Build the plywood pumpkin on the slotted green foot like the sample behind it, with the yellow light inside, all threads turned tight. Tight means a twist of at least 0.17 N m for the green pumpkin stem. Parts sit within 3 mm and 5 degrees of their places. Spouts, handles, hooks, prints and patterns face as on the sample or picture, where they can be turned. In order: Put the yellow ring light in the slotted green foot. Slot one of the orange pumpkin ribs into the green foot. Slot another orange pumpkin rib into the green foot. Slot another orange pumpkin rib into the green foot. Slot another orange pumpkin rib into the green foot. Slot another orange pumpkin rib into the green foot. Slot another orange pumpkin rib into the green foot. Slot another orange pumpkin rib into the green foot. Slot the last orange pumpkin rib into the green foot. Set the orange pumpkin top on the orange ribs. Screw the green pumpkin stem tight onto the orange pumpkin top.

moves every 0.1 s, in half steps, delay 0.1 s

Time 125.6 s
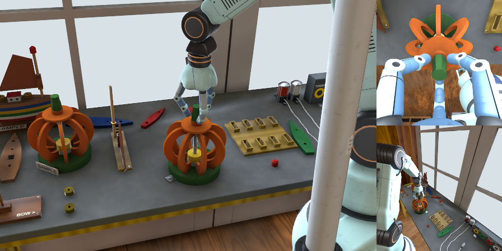C534 R510638471500600500597500474038t500473646i523514646m477514646e571524436

R500500500500456500500t500500501i500500501
R500500500500412500500
R500500500500388500500
R500500500500380500500
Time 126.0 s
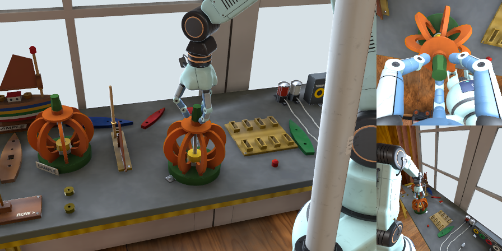C534 R510638471500600500596500528038t500473647i524514647m477514646e571524436

R500500500500382500500
R500500500500382500500
R500500500500382500500
R500500500500382500500
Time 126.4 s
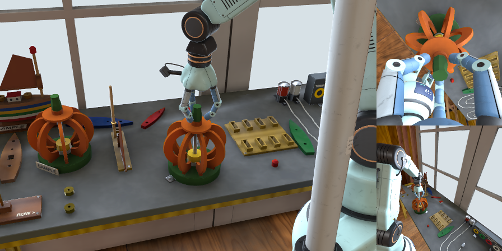C534 R510638471500600500549500587038t500473647i524514647m477514646e571524436

R500500500500384500500
R500500500498382500500
R500500502498384500500
R500500502500382500500
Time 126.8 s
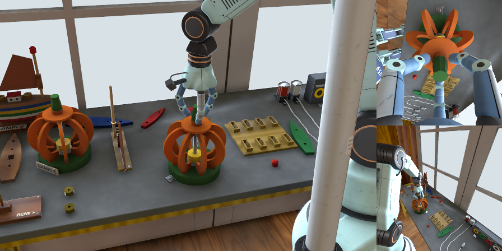C534 R510638471500600500466500594038t500473647i523514647m477514646e571524436

R500500500500380500500
R500500498500380500500
R500500500500382500500
R500500500500382500500
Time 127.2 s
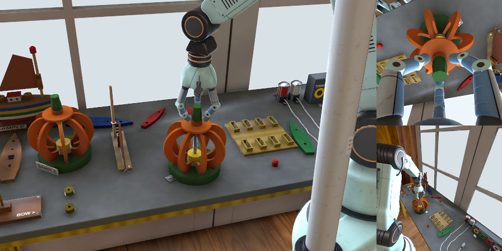C534 R510638471500600500406500533038t500473647i523514647m477514646e571524436

R500500500500382500500
R500498500500382500500
R500498500500382500500
R500500500500384500500
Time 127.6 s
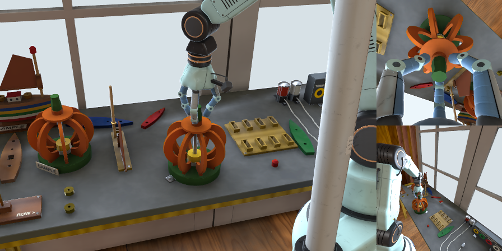C534 R510637471500600500421500439038t500473647i523514647m477514646e571524436

R500500500500384500500
R500500500500382502500t500506500i495497500m503498501
R500500500500382502500
R500500500500386500500t500506500i495497500m504497500
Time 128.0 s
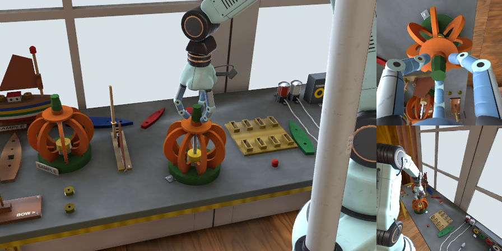C534 R510638471500600500484500401034t500476647i522513647m478513647e571524436

R500500500500426500500i495497500m505497500
R500500500500472500500t500501499i495497499m505497499
R500500500t500500499i495497499m505497499
Rt500504499i497498499
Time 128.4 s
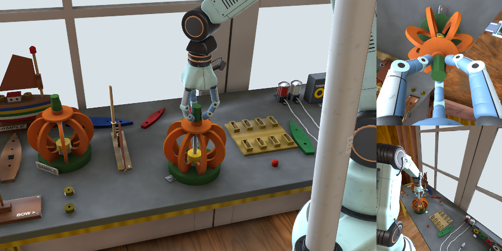C534 R510638471500600500528500404025t500479647i516510647m482510647e571524436

R498500500500506500500t500511496i489494495m511494495
R498500500500544500500t500517492i482489489m518490489
R500500500500590500500t500519491i478487486m521487487
R500500500500612500500
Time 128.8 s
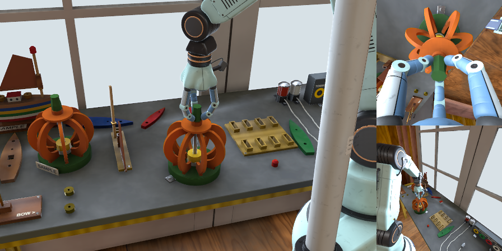C534 R510638471500600500496500400021t500481646i515509646m484510646e571524436

R500498500500618500500
R500498500500616500500
R500498500500616498500m519486488
R500498500500618498500
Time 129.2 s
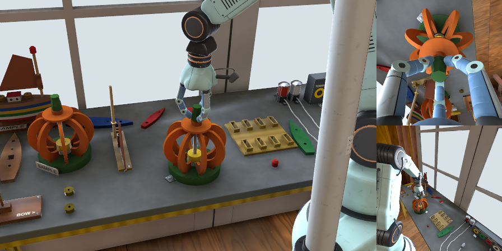C534 R510638471500600500420500440021t500481646i515509646m484510646e571524436

R502498500500616500500
R502498500500618500500
R502498500500620500500
R502498500500616500500
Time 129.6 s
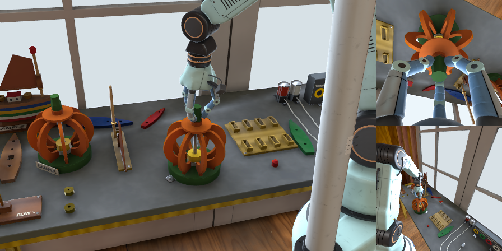C534 R510638471500600500403500523021t500482646i515509646m484510646e571524436

R502498500500616500500
R502498500500618500500
R502498500500618500500
R502498500498618500500
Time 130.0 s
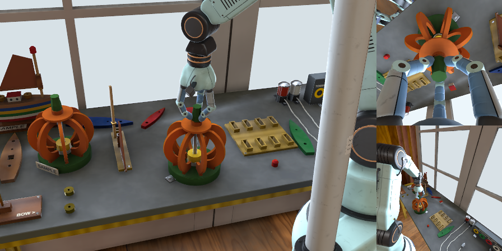C534 R510638472500600500446500584021t500482646i515509646m484510646e571524436

R502498500498618500500
R502498498500616498500
R502498498500620498500
R502498498500616500500
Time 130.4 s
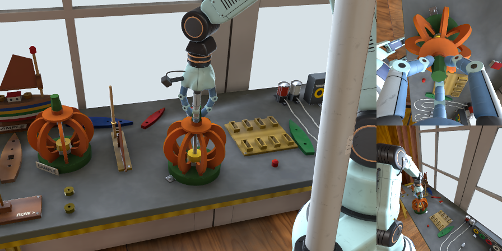C534 R510638472500600500530500596021t500482646i515509646m484510646e571525437

R502498498500618500500t500517492m518485488
R502498498500620500500
R502498498500620500500t500514494i483489490m515488491
R502498498500618500500t500505498i493496497m506495497
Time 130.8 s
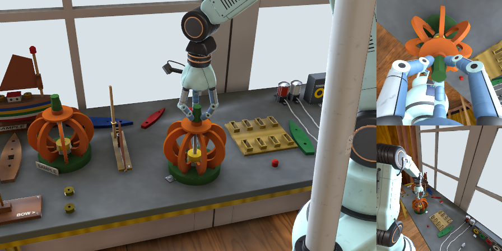C534 R510638472500600500596500528021t500481647i515509646m484510646e571524436

R500498498500612500500t500499500i501501500m500501500
R500498498500574500500t500497500i502502500m498502500
R500500498500528500500t500496500i504503500m496502500
Rt500493500i507504500m493503500
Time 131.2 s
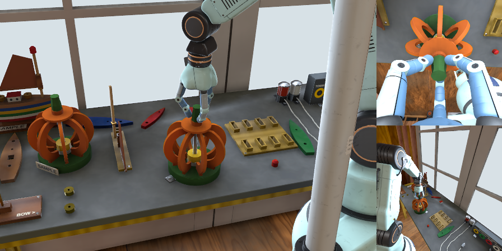C534 R510638471499600500597501474026t500478647i518510647m483512646e571524436

Rm494502500
Rt500497500i504502500
hold
R500500500500466500500
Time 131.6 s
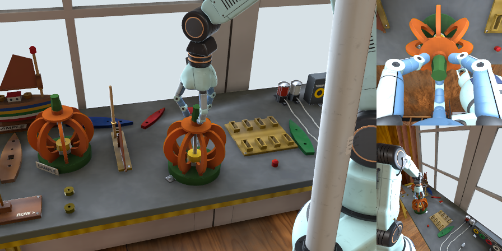C534 R510638471499600500597501474039t500473647i524514647m477514646e571524436

R500500500500418500500
R500500500500388500500
R500500500500382500500
R500500500500382500500
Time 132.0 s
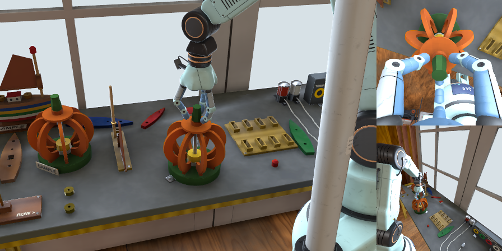C534 R510638471500600500594500534039t500473647i524514647m477514646e571524436

R500500500500382500500
R500500500500382500500
R500498500500382500500
R500498500500382500500
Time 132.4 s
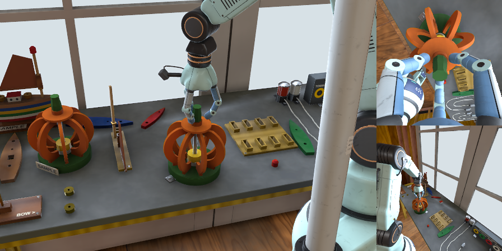C534 R510638471500600500524500597039t500473647i524514647m477514646e571524436

R500500500500382500500
R500500502500380500500
R500500502498382500500
R500500500498382500500
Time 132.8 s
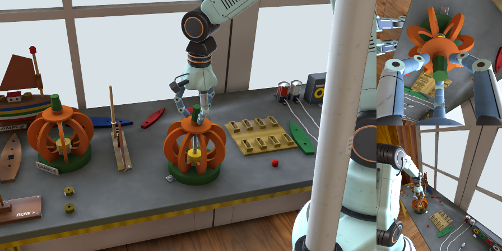C534 R510638471500600500448500586039t500473647i524514647m477514646e571524436

R500500500500384500500
R500500500500384500500
R500500500500382500500
R500500500500382500500
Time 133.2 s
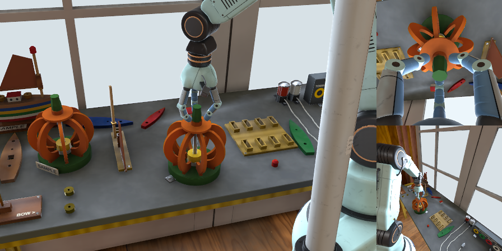C534 R510638471500600500400500504039t500473647i524514647m477514646e571524436

R500500500500382500500
R500500500500380500500
R500500500500382500500
R500500500500384500500
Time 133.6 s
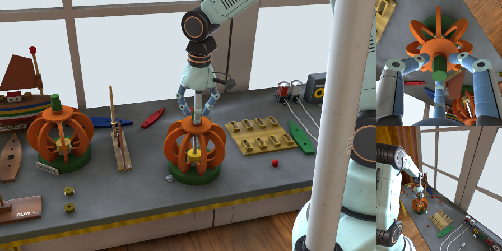C534 R510638471500600500425500434039t500473647i524514647m477514646e571524436

R500500500500382500500t500503500i497498500m501499501
R500500500500382500500t500506500i495497500m504497501
R500500498500382500500t500506500m504497500
R500500500500416500500t500506500i495497500m505497500
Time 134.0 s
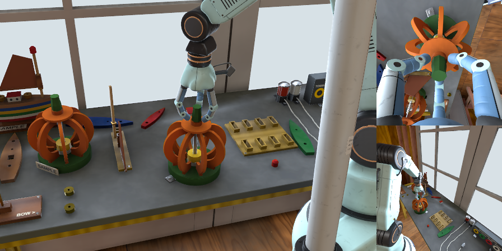C534 R510638471500600500503500400032t500477647i521512647m478513647e571524436

R500500500500464500500t500506500i495497500m506497500
Rt500501500i495497500m505497500
Rt500500499i495497499m501499499
R500500498500502500500t500512495i488493494m512493494
